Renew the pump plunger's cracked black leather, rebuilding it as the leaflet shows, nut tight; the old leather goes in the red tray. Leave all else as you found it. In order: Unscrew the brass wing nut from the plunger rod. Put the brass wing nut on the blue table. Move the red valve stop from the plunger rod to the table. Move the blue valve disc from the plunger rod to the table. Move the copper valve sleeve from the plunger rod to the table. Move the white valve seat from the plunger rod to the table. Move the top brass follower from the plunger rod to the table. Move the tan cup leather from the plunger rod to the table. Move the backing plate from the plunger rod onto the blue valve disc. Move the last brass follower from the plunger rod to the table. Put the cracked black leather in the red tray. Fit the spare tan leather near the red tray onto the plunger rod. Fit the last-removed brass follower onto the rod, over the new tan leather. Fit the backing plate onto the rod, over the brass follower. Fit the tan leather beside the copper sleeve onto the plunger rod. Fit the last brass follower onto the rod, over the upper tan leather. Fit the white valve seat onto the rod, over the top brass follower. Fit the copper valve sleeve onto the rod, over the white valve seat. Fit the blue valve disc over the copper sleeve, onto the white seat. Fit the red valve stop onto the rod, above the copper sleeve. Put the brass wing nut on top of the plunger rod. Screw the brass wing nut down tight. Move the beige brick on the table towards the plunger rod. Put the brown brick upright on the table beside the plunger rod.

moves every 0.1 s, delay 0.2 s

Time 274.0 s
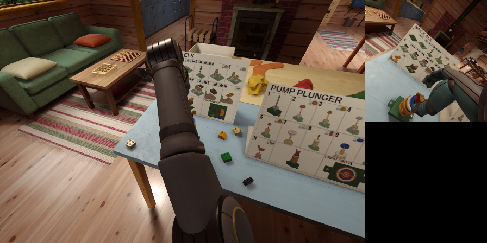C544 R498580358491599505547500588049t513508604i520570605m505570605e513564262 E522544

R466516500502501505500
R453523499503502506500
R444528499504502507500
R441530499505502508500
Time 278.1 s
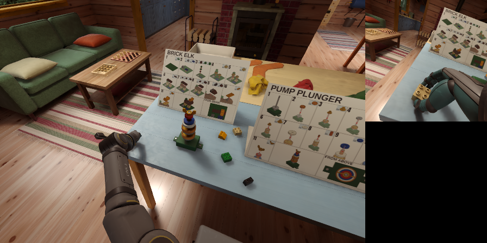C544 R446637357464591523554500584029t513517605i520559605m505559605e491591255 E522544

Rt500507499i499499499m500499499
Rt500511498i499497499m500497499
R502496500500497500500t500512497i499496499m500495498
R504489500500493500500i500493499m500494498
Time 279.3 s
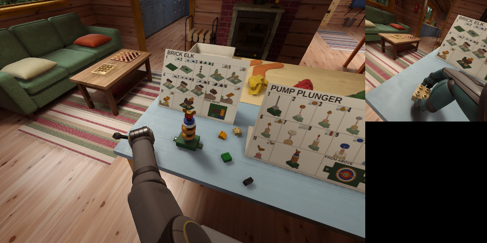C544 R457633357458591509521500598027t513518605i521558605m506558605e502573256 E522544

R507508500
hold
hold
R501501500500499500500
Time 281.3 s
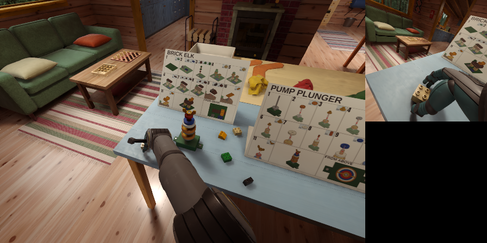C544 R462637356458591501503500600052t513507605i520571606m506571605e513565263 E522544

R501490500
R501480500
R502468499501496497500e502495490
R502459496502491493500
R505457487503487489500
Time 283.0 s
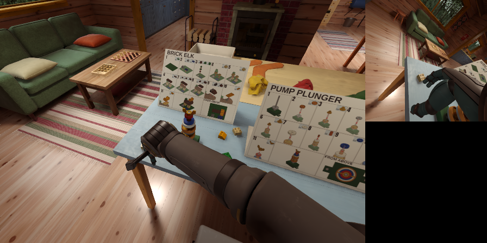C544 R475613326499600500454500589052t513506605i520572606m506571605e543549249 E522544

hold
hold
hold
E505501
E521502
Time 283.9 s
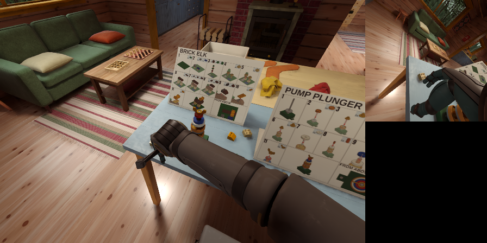C545 R480611326500600500460500591052t513506605i520572606m506571605e544548246 E528545

E649514
E664516
E673517
E675517
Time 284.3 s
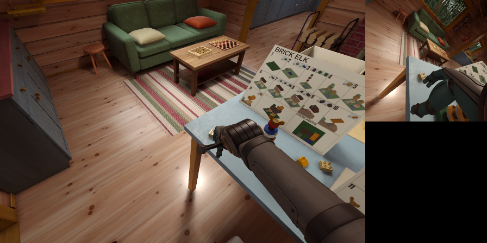C547 R529613324500600500508500600052t513506605i520572606m506571605e547549223 E559548

E671517
E659516
E642514
E620512
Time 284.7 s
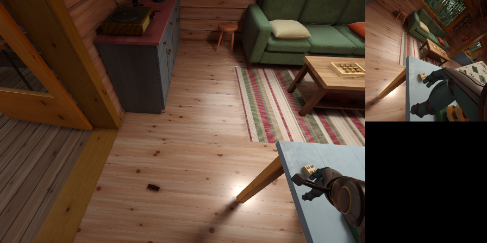C553 R584611275500600500574500568052t513506605i520572606m506571605e528547188 E602552

E593509
E563506
hold
hold
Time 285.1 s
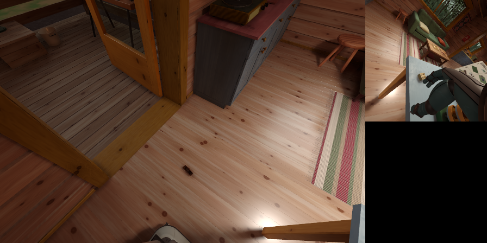C554 R596610229500600500598500520052t513506605i520572606m506571605e504547184 E630555

hold
hold
hold
hold
hold
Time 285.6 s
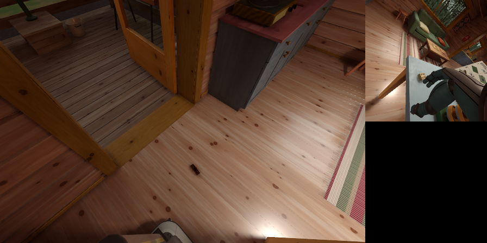C556 R598609219500600500600500509052t513506605i520572606m506571605e501545184 E635555

E507505
E528520
E554540
E572552
E568549
E545533
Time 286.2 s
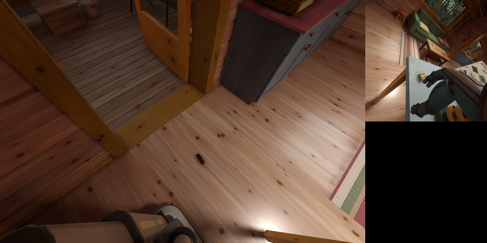C559 R596607212500600500600500501052t513506605i520572606m506571605e496543184 E642560

hold
hold
hold
hold
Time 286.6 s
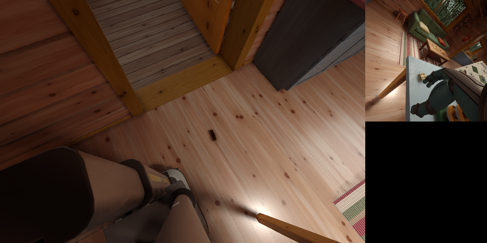C568 R588603192500600500597500476052t513506605i520572606m506571605e485539190 E654569

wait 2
B500500501
B499502505
B498505511
B497508519
B495511527
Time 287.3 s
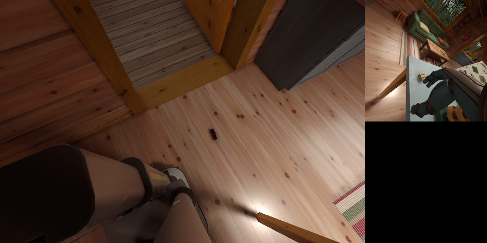C569 R588603194500600500597500476052t513506605i520572606m506571605e486540192 E654569

B493515534
B492518541
B491520547
B490522554
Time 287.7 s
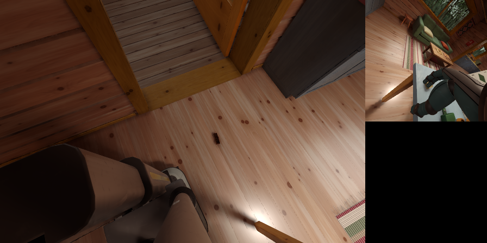C568 R589604196500600500597500477052t513506605i520572606m506571605e487541193 E654569

B488524560
B487527565
B486529569
B485530574
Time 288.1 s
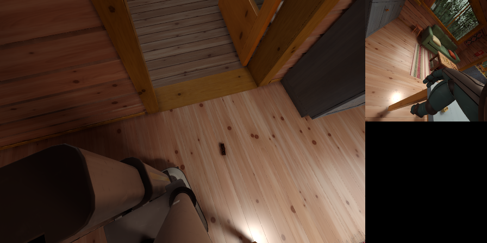C568 R590603199500600500598500480052t513506605i520572606m506571605e489540195 E654569

B484531578
B484533580
B483534583
B483535585
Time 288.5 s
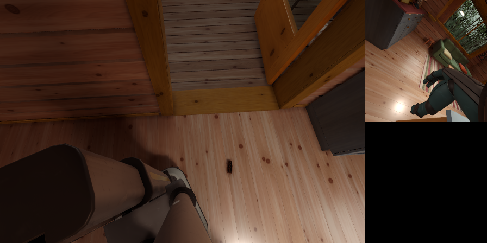C569 R589606200500600500598500479052t513506605i520572606m506571605e486543195 E654569

B482535586
B482536586
B482535586
B483535586
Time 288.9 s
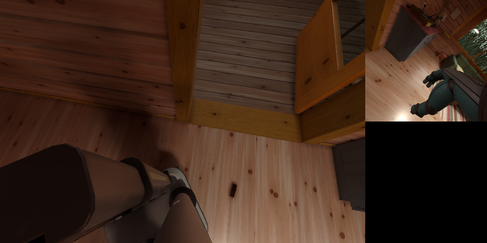C570 R594606201500600500598500482052t513506605i520572606m506571605e494542195 E654569

R499499499 B483534584
B483534582
B484532579
B485531575
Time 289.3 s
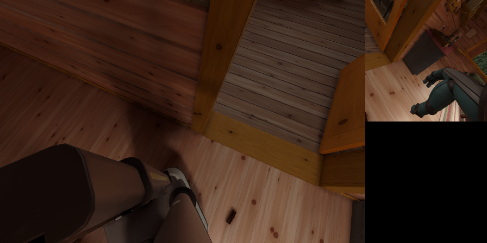C569 R592606196500600500598500478052t513506605i520572606m506571605e489543192 E654569

B486529571
B487528567
B488525562
B489523556
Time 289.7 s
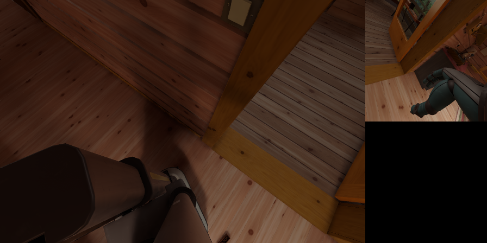C569 R587605195500600500597500477052t513506605i520572606m506571605e485541193 E654569

B490521550
B491518543
B493515536
B495512529
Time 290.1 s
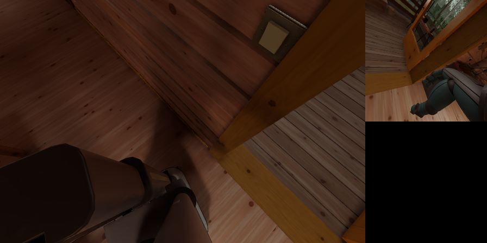C569 R589603193500600500597500478052t513506605i520572606m506571605e487540191 E654569

B496510523
B497507515
B499503507
hold
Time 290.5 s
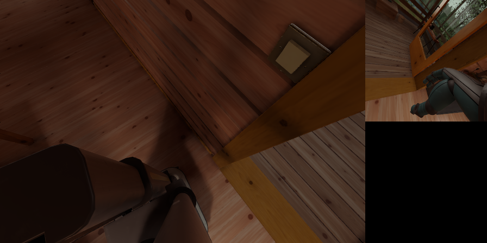C569 R588606193500600500597500477052t513506605i520572606m506571605e485543190 E654569

hold
hold
hold
hold
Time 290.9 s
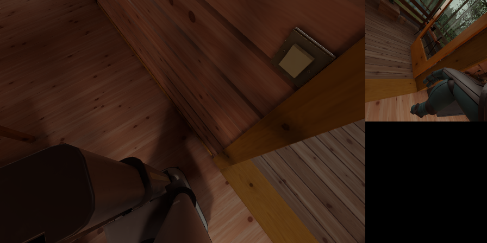C569 R588606192500600500597500476052t513506605i520572606m506571605e485543190 E654569

E498500
E488499
E471498
E447497
E423496
E399495
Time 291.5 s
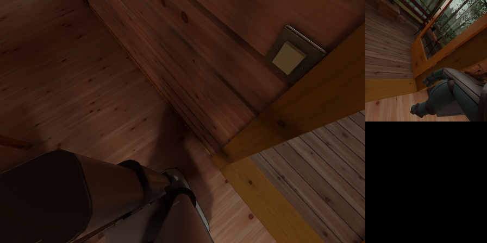C569 R589606196500600500598500480052t513506605i520572606m506571605e487543189 E650569

E378493
E359492
E342491
E329491
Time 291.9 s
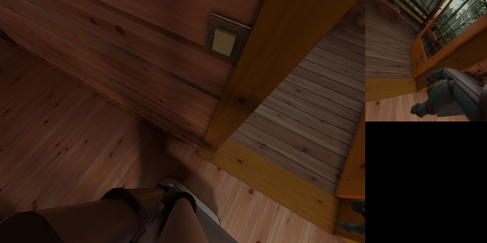C567 R601605229500600500598500518052t513506605i520572606m506571605e508542186 E626567

E320490
E314490
E313490
E314490
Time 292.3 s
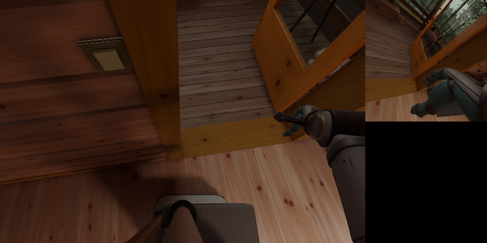C565 R576604293500600500564500577052t513506605i520572606m506571605e533541199 E584565

E320490
E330491
E343492
E360493
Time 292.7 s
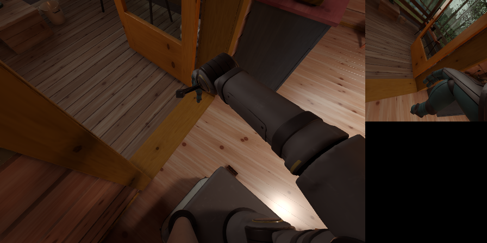C563 R509609333500600500490500599052t513506605i520572606m506571605e546546237 E539562

E379493
E401494
E424496
E450498
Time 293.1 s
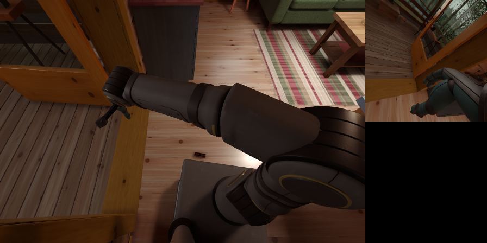C561 R454609319500600500433500574052t513506605i520572606m506571605e540545263 E502560

hold
hold
hold
hold
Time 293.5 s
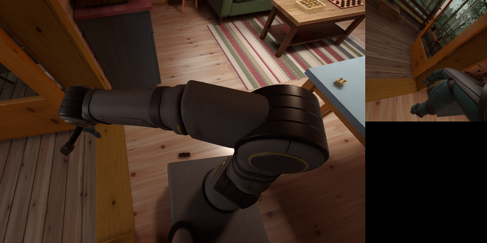C560 R430605302500600500416500555052t513506605i520572606m506571605e528541270 E492560

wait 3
R501500501
R501502501
R501506501e500507500
R501511501e500513500
R500516500e500518501
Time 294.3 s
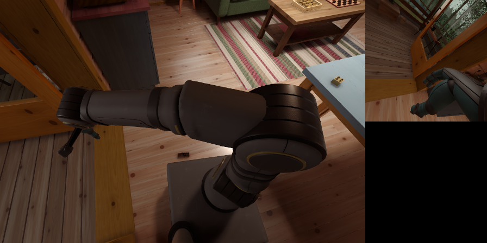C560 R429605301500600500415500553052t513506605i520572606m506571605e527541270 E492560

R500520501e500522501
R500524500e500525500
R501529501e499527499
R501532501e498527497
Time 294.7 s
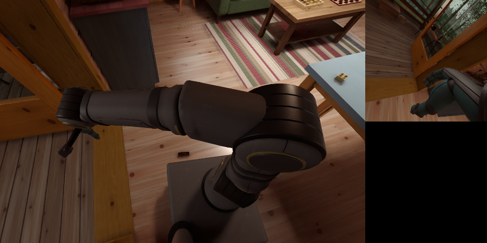C560 R428610304500600500416500554052t513506605i520572606m506571605e526546273 E492560

R501532501e498527497
R501529501e499527498
R501527500e500527500
R501526501e500527500
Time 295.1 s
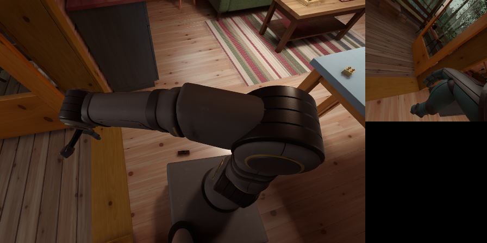C560 R429610302500600500416500554052t513506605i520572606m506571605e526543270 E492560

R501526501e500527500
R501527501e500527499
R501526500e500527500
R501525501e500527501
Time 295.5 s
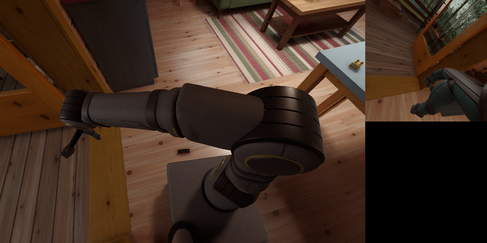C561 R429612301500600500415500553052t513506605i520572606m506571605e527545270 E492560

R500526500e500527500
R500526500e500527500
R500526500e500527500
R501527501e500527500
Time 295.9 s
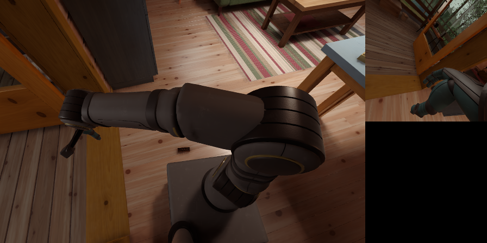C560 R430611304500600500415500553052t513506605i520572606m506571605e527546272 E492560

R501527501e500527500
R501526501e500527500
R501525501e500527501
R501526501e500527500
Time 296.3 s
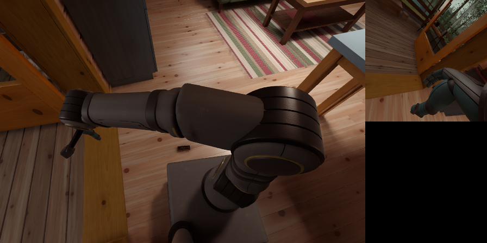C560 R433610304500600500416500554052t513506605i520572606m506571605e530543272 E492560

R501526500e500527500
R500526501e500527500
R500527500e500527500
R500527500e500527500
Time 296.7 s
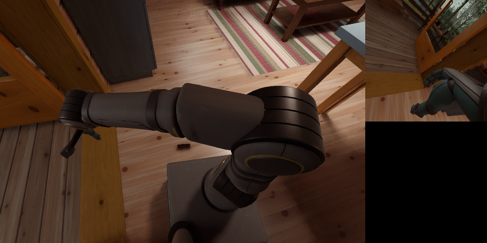C560 R424607306500600500417500556052t513506605i520572606m506571605e521541272 E492560

R501526500e500527500
R501526501e500527500
R501526502e500527500
R500526501e500527500
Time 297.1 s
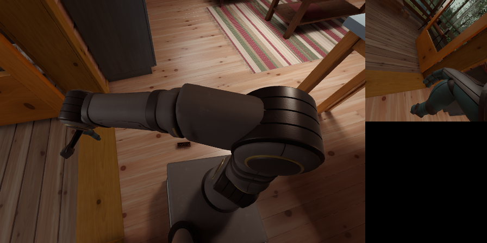C560 R431610302500600500416500554052t513506605i520572606m506571605e528544271 E492560

R500526500e500527500
R501527500e500527500
R501526500e500527500
R501526501e500527500
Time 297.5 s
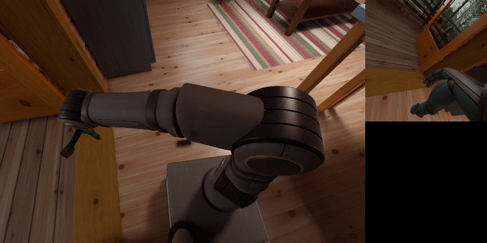C560 R427611304500600500415500553052t513506605i520572606m506571605e525545273 E492560

R500526501e500527500
R500526501e500527501
R500525500e501527502
R501521500e502527503
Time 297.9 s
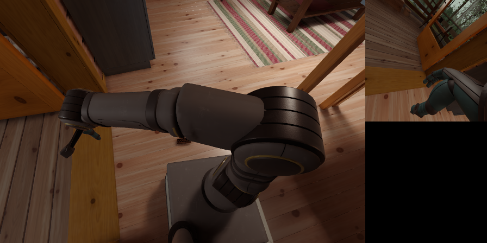C560 R431609301500600500415500553052t513506605i520572606m506571605e528544270 E492560

R501517500e502523503
R501512501e501517502
R500507500e500509501
Re500504500
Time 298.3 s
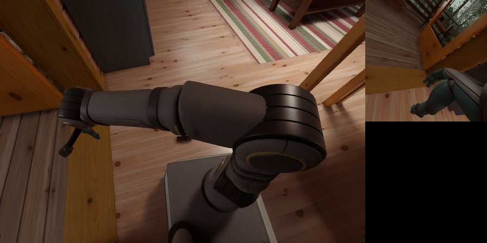C560 R430609303500600500415500553052t513506605i520572606m506571605e528544273 E492560

hold
hold
hold
R501500501
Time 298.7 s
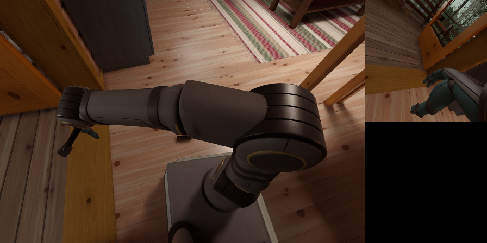C560 R430606303500600500415500553052t513506605i520572606m506571605e528543273 E492560

hold
R501501502t500501500i500499500m500499500
R505506508500502499500t500502500m500498500
R510514516501504498500t500506500i500497500m500496500
R517524528502507497500t500499500i500501500m500499500
R523533538503509495500t500503500i500498500m500499500
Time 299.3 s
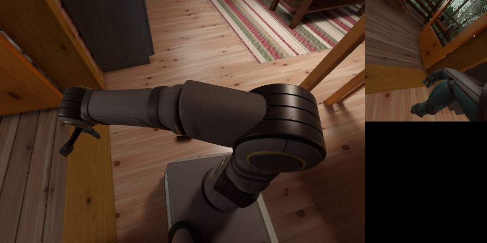C560 R431608304501600500416501554050t513507605i520571606m506570605e528543273 E492560

R528539545504511494500t500498500i500501500m500502500
R530542549504512494500
R531543549504512494500
R530543550504512494500
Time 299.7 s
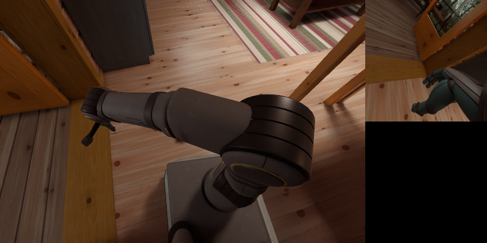C560 R439620318507600503423503564049t513509605i520570606m506570605e522544268 E492560

R531544548504512494500
R531545547504512494500
R533547544504512494500
R534548541504512494500
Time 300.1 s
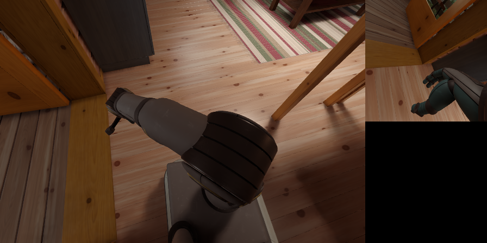C560 R448633333514599506431505573050t513508605i520571606m506570605e514546266 E492560

R535550537504513494500
R536551534504513494500
R537553530504512494500
R539554527504512494500
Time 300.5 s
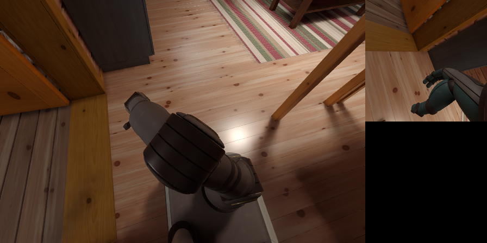C560 R459649346522597508443506582050t513508605i520571606m506570605e501552269 E492560

R540555522504512494500
R540556518504512494500
R540557514504512494500
R540558510504512494500
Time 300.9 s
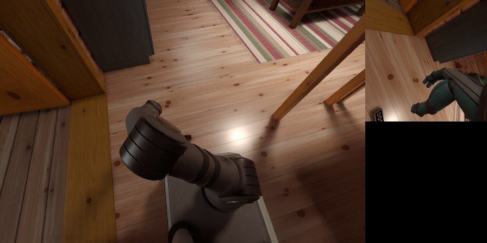C560 R472667355530595509455506589050t513508605i520571606m506570605e489563275 E492560

R541558507504512494500
R541558504504512494500
R538556503504511494500
R534554501503511495500
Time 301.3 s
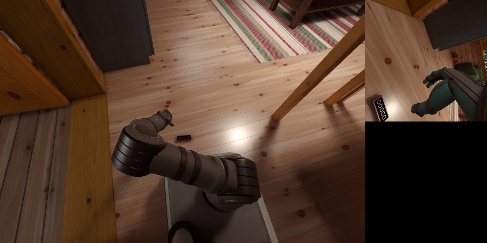C560 R486686358538592508469505595050t513508605i520571606m506570605e478579279 E492560

R527552501503510495500
R521552501503509496500
R514552500503508496500
R508550500503508496500
